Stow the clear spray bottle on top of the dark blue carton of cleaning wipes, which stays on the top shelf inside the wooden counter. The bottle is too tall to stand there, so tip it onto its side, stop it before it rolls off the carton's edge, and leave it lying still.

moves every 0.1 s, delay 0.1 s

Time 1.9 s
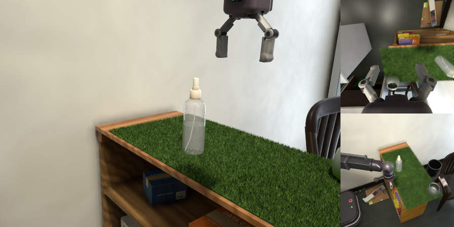C516 R528509359500600500438500578070e503460357

hold
R499500504500496499500
R497500511499491497500
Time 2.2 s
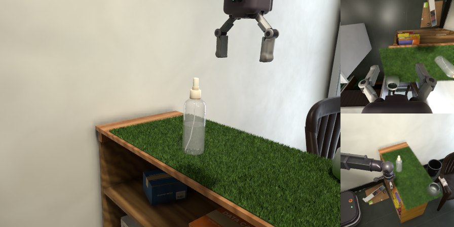C516 R528509360500600500436500577070e503460358

R494499522497481493500
R490498533495471489500
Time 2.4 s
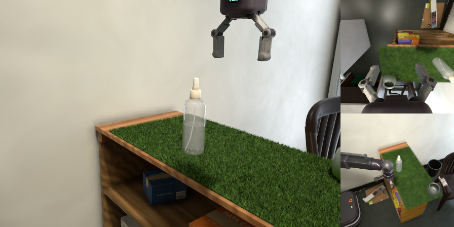C516 R527509364505600498427505568070e499460362

R487497542493464487500
R487495546491460486500
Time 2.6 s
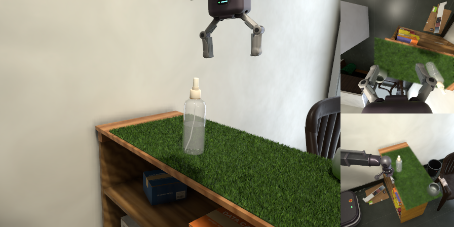C516 R524508373515599496413515546070e492460370

R487494548489458486500
R487492549488458486500
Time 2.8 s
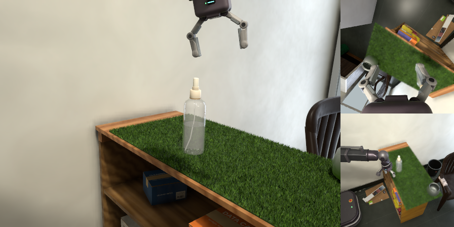C516 R521507383527596494405527515070e484460379

R486490549487459485500
R486489548486460485500
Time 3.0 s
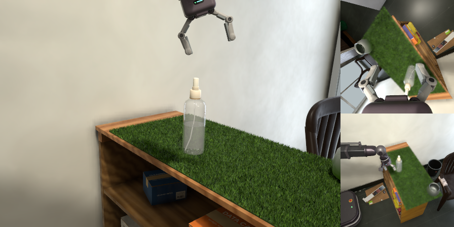C516 R518505394539592495409538483070e476460388

R486487549484461485500
R487486549483462484500
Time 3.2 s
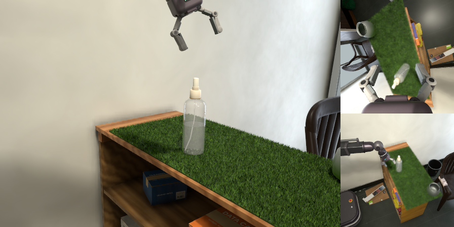C516 R515503404550587497423543453070e468460396

R486484550482462483500
R486482550481463482500
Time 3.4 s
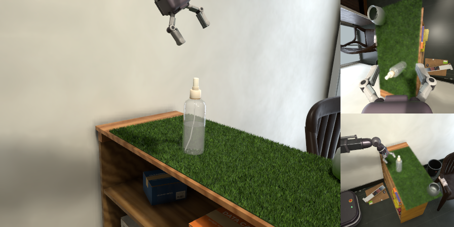C516 R512499415560580502445543428070e461460403

R486481550479465481500
R486480550478466480500
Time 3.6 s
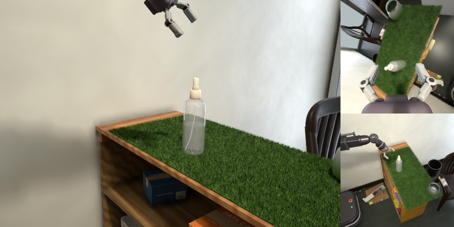C516 R509495426570572507472536411070e454460409

R486479549478468480500
R487479547478471480500
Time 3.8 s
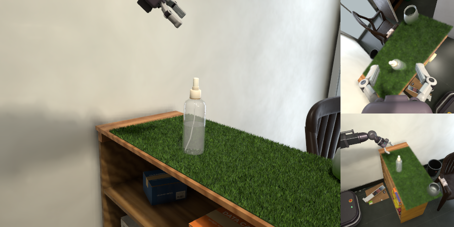C516 R506491437577562514499522403070e448460415

R489482538482477483500
R493487527488484488500
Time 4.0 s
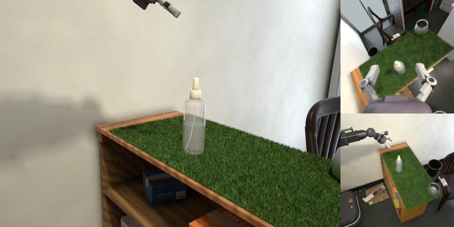C516 R503487445582554520519507402070e444460421

R496492514494492493500
R499496505498497497500
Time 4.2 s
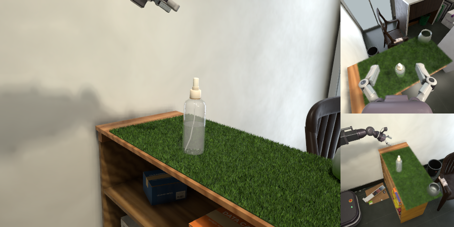C516 R502485449583551522526500403070e442460422

hold
hold
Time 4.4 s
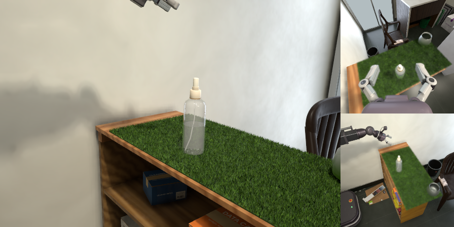C516 R502485449583550523527499404070e442460422

hold
R500500500
R500502500
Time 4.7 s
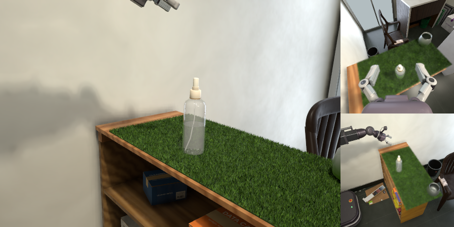C516 R502485449583550523527499404070e442460422

R500505500e500505500
R500510500e500510500
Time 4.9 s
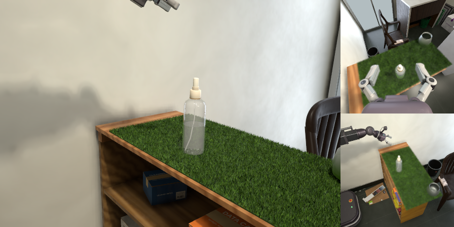C516 R502485449583550523527500404070e442461422

R500515500e500515500
R500520500e500519500
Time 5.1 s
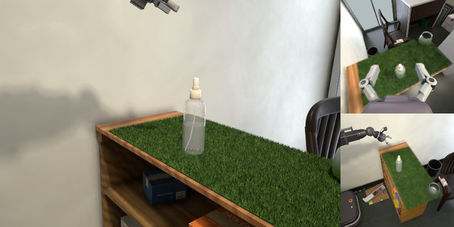C516 R502488449583550523527500404070e442464422

R500524500e501522500
R500528500e502522501
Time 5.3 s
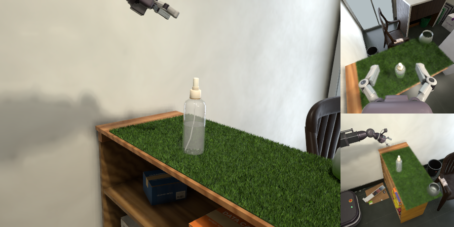C516 R502492449583550523527500404070e442469422

R500529500e502522501
R500528500e501522500
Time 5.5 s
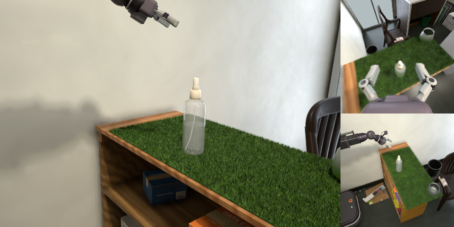C516 R502498449583552523527500404070e443474422

R500526500e501522500
R500525500e500522500
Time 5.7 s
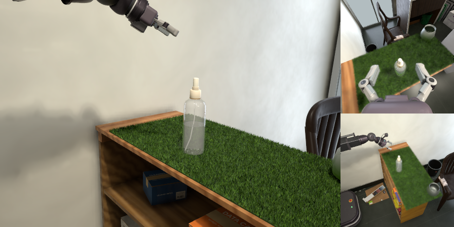C516 R502503449582552523527500404070e443479422

R500526500e501522500
R500526500e501522500
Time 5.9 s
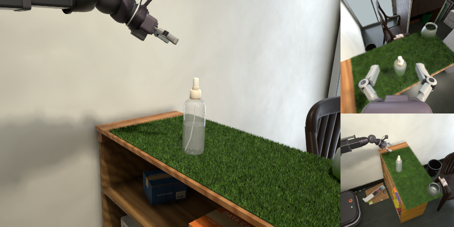C516 R502508449582552523527500404070e443484422

R500526500e501522500
R500525500e500522500
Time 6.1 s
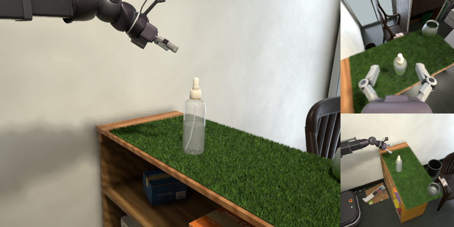C516 R502513449582552523527500404070e443489422

R500525500e500522500
R500526500e501522500
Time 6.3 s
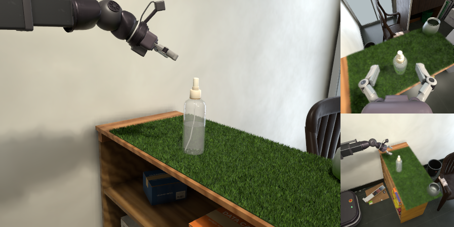C516 R502518449582552523527500404070e443494422

R500526500e501522500
R500526500e501522500
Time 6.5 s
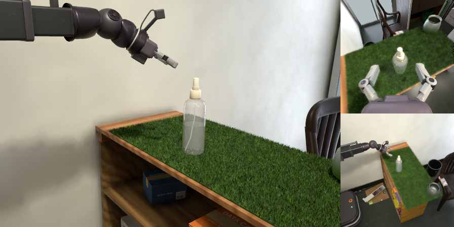C516 R502523449582552523527500404070e443499422

R500525500e500522500
R500526500e501522500
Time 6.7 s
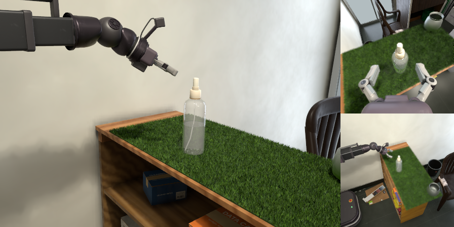C516 R502528449582552523527500404070e443504422

R500525500e500522500
R500525500e500522500
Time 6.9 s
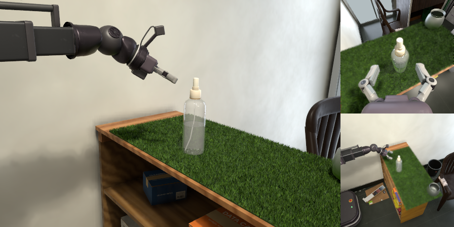C516 R502533449582552523527500404070e443509422

R500524500e500522500
R500520500e499522500
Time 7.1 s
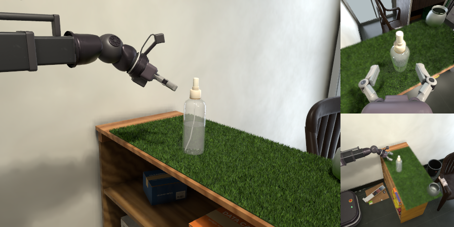C516 R502538449583552523527500404070e443514422

R500514500e499517500
R500508500e500509500
